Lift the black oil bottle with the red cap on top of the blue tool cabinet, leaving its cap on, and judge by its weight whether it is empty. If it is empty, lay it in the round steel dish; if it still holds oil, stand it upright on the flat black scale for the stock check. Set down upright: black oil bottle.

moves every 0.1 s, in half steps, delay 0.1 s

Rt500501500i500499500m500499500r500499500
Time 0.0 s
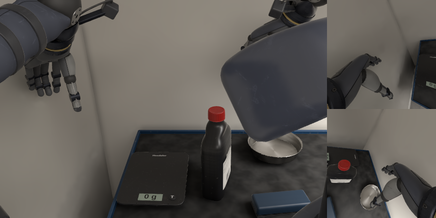C528 R555576437500600500438500579096t515488623i521606624m504606625r487607622l472604602e639544380 L445569403500600500562500421096t515512623i521394624m504394625r487393622l472396602e436537307

R490502494t500509501i500491501m500491500r500491500l500493504
R474504483t500511501i500487501m500488500r500488500l500491505
R453506472t500515501i500486501m500488500r500488500l501491504
R434508462t500512500i500489500m500488500r500488500l501490504
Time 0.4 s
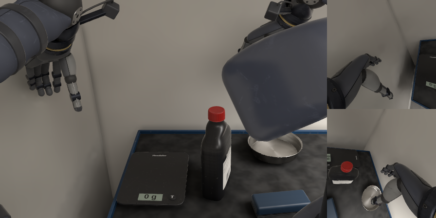C528 R551577435500600500438500579083t515498624i521594625m504596625r487597622l472597606e638543380 L446569403500600500562500421096t515512623i521394624m504394625r487393622l472396602e436537307

R420510455t500507501i500497500m500498500r500494500l500495502
R415514452t501522499i500489500m500494500r500495500l500495502
R422516454t500503500i500499500m500499500
R433518460t501515498i500492499m500494499r500498500
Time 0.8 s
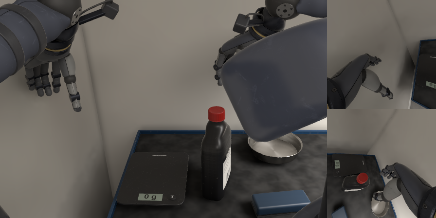C528 R534579425501600500438500579056t515515625i521583626m504589625r488588622l472590609e628531380 L445569403500600500562500421096t515512623i521394624m504394625r487393622l472396602e436537307

R450520470t499491500i500503500m500498500l500501500e462484515
R469520482e478500519
R486516491i500504500e491502512
R495508497t500496500
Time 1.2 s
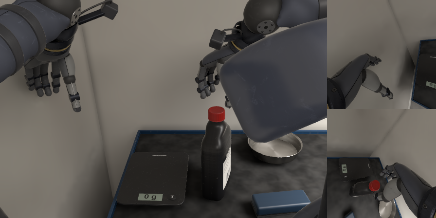C528 R525584420500600500438500579060t515510625i521585626m504586625r488586622l473589609e619526382 L445569403500600500562500421096t515512623i521394624m504394625r487393622l472396602e436537307

hold
hold
R500500500i500499500m500499500r500499500l500500499
R500512500t500504500i500495500m500495500r500495500l500497500
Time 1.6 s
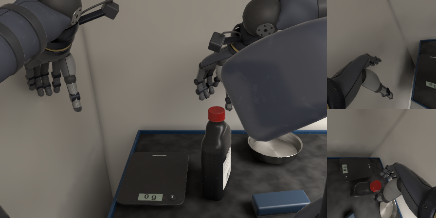C528 R524584419500600500438500579062t515508625i521585625m504586625r488586622l473589609e618526383 L445569403500600500562500421096t515512623i521394624m504394625r487393622l472396602e436537307

R502524500l500498500
R502532500t500504500i500495500m500495500r500495500l499500499
R500536500t500504500i500495500m500495500r500495500l499502498
R500532500i500495500m500495500r500495500l499503498
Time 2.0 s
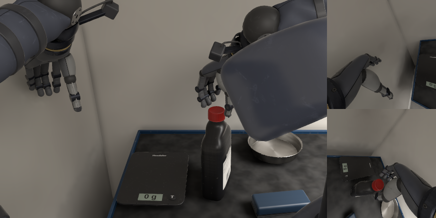C528 R524589420500600500438500579053t515512625i521580625m504580625r488581622l473583611e618527384 L445569403500600500562500421096t515512623i521394624m504394625r487393622l472396602e436537307

R500522498t500504500i500495500m500495500r500495500l499505498
R500512498t500504500i500495500m500495500r500495500l500506499
Rt500504500i500495500m500495500r500495500
R500500500t500505500i500495500m500495500r500495500
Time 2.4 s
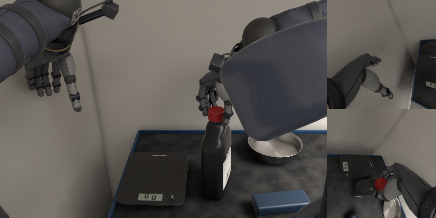C528 R524594419500600500438500579042t515517625i521573625m504574625r488574622l472590609e617527385 L445569403500600500562500421096t515512623i521394624m504394625r487393622l472396602e436537307

Rt500505500i500495500m500495500r500495500
Rt500505500i500501500m500500499r500495500
Rt500501500i500499500m500499500r500494500l500499500
Rt501516496i500491498m500495498l500498501
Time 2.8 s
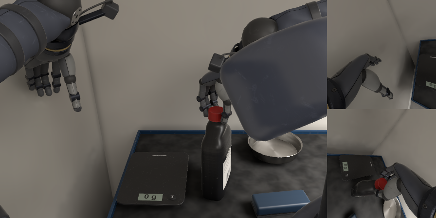C528 R524594420500600500438500579036t515521625i521571626m504572625r488568622l473590609e617527385 L445569403500600500562500421096t515512623i521394624m504394625r487393622l472396602e436537307

Rt503531490i499482495m500490497l500497501
Rt504540483i499477492m500486495l500497501
Rt503535486i499479493m501487496l500499500
Rt502527491i499482495m501488497r500499500
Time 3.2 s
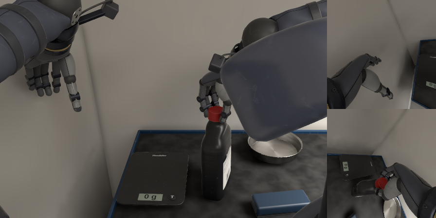C528 R524594419500600500438500579031t516525624i521570625m503571625r488565622l473587610e617527385 L445569403500600500562500421096t515512623i521394624m504394625r487393622l472396602e436537307

Rt501525492
hold
R500498502t501527491i499483495l500499500
hold
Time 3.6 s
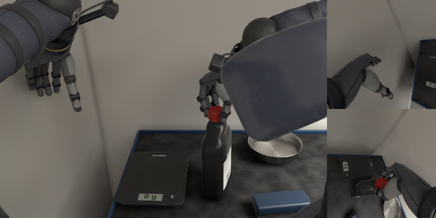C528 R524594419500600500438500579031t516524624i521569625m504571626r488564622l472587609e617527385 L445569403500600500562500421096t515512623i521394624m504394625r487393622l472396602e436537307

hold
hold
R500490500
R500478500
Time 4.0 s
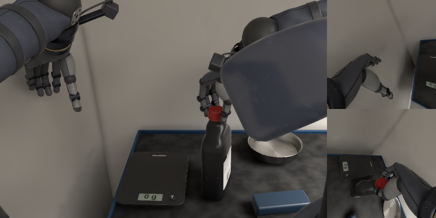C528 R524593419500600500438500579031t516524624i521569625m504571626r488564622l472586609e617527385 L445569403500600500562500421096t515512623i521394624m504394625r487393622l472396602e436537307

R500462500t501529490i499482495m501488496l500499500
R500448498t502533488i499480494m501486495
R499438496t503536485i499478492m501485494l500499500
R499442496t504538484i499477492m501484494l500499500
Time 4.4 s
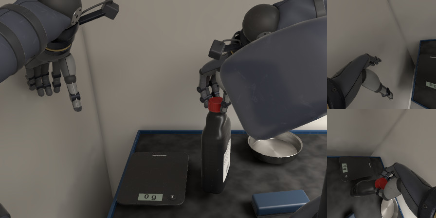C528 R524586420500600500438500579031t515524624i521569625m504571626r488564622l473585610e618527384 L445569403500600500562500421096t515512623i521394624m504394625r487393622l472396602e436537307

R499454496
R500468498l500499500
R500480498
hold
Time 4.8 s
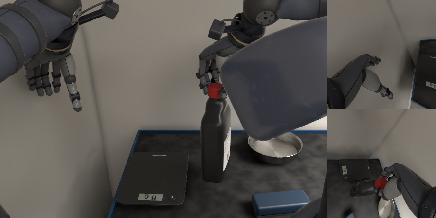C528 R524579420500600500438500579030t515525624i521569625m504571626r488564622l473584610e618525382 L445569403500600500562500421096t515512623i521394624m504394625r487393622l472396602e436537307

R500494498
hold
hold
hold
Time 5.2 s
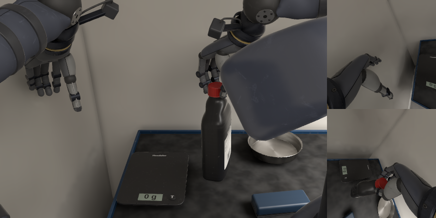C528 R524578420500600500438500579030t515525624i521569625m504571626r488564622l473584610e618525382 L445569403500600500562500421096t515512623i521394624m504394625r487393622l472396602e436537307

hold
R501494496
hold
hold
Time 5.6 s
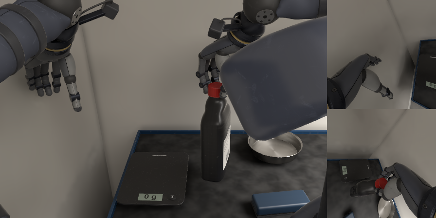C528 R524578420500600500438500579030t515525624i521569625m504571626r488564622l473584610e618525382 L445569403500600500562500421096t515512623i521394624m504394625r487393622l472396602e436537307

hold
R498494498
R488494501500496500500
R479494505500492500500
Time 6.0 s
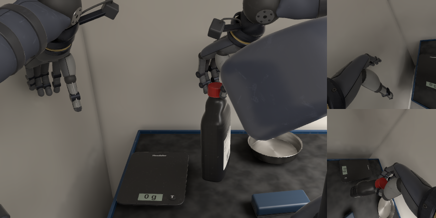C528 R524578420500600500438500579030t515525624i521569625m504571626r488564622l473584610e618525382 L445569403500600500562500421096t515512623i521394624m504394625r487393622l472396602e436537307

R465494510502488500500
R452494515502484500500e464506533
R439494520500478500500e455516547
R430496526500474500500e447518547
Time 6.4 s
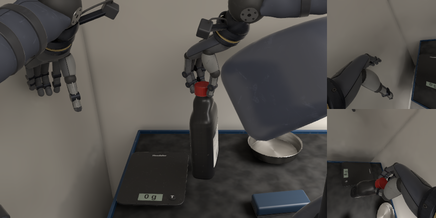C528 R513578423501600500429501570030t515525624i521569625m504571626r488564622l473584610e610526389 L445569403500600500562500421096t515512623i521394624m504394625r487393622l472396602e436537307

R420494528500472502500e436524553
R414494530500470502500e430528553
R418498529500470502500e430534551
R426504525500472502500e436534543
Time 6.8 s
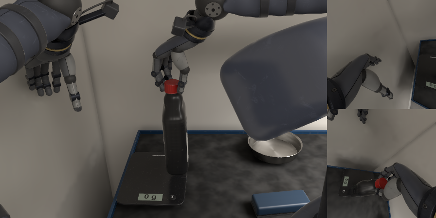C528 R498579429501600500416501555030t515525624i521569625m504571626r488564622l473584610e599530397 L445569403500600500562500421096t515512623i521394624m504394625r487393622l472396602e436537307

R443510519500478502500e447528530
R458516514502482502500e460522521
R477518505502486500500e477518516
R492516500500490500500e492512510
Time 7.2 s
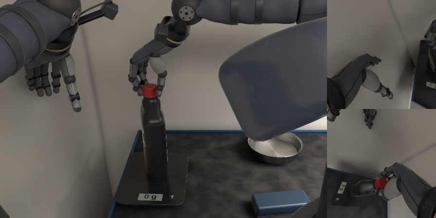C528 R486583434501600500409500541030t515525624i521569625m504571626r488564622l473584610e587537405 L445569403500600500562500421096t515512623i521394624m504394625r487393622l472396602e436537307

R500508498e499506504
Re502500500
hold
hold
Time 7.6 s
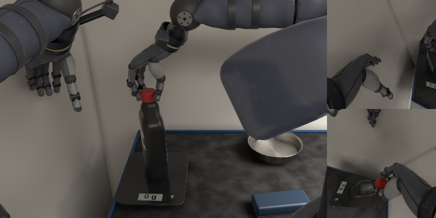C528 R485586434500600500407500538030t515525624i521569625m504571626r488564622l473584610e585539406 L445569403500600500562500421096t515512623i521394624m504394625r487393622l472396602e436537307

hold
hold
hold
R502492498
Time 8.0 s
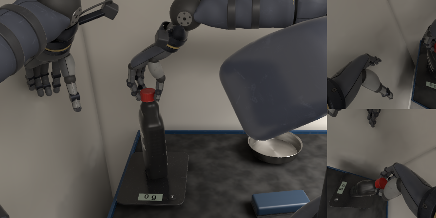C528 R485585434500600500407500538030t515525624i521569625m504571626r488564622l473584610e586539406 L445569403500600500562500421096t515512623i521394624m504394625r487393622l472396602e436537307

Rt505537485m501483493l500499500
R501492496
hold
hold
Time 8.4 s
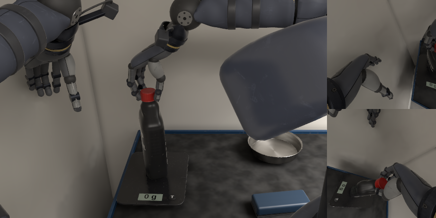C528 R485585434501600500407500538030t516524624i521569625m504571626r488564622l473583610e586538406 L445569403500600500562500421096t515512623i521394624m504394625r487393622l472396602e436537307

hold
hold
R502494498
R501498496
